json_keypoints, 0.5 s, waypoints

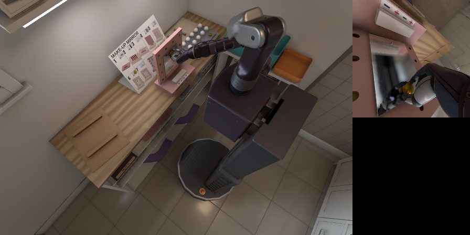R 527 -223 1030, 100 4 0, -3 78 -62, 11, tips 12 22 104, 13 55 104, 5 37 62, -8 34 55, -18 33 50. Base. Camera -18 352 1817, 30 -31 -90, -77 -64 -4
{"arm": {"points": [407.4, -227.5, 1030.1, 527.9, -234.8, 1039.7, 526.8, -210.3, 1020.2], "thumb": [12.3, 21.9, 103.8], "index": [13.4, 55.0, 104.4], "middle": [4.8, 36.7, 61.7], "ring": [-8.4, 33.5, 55.2], "little": [-18.0, 32.5, 49.6]}, "base": [0.0, 0.0, 0.000]}

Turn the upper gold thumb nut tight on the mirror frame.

{"arm": {"points": [406.5, -227.5, 1030.2, 526.7, -231.9, 1025.8, 526.0, -213.5, 1033.6], "thumb": [16.7, 51.1, 92.0], "index": [18.0, 28.7, 92.6], "middle": [4.9, 36.7, 56.5], "ring": [-8.4, 33.5, 51.2], "little": [-17.1, 32.9, 45.6]}, "base": [0.0, -0.1, 0.000]}
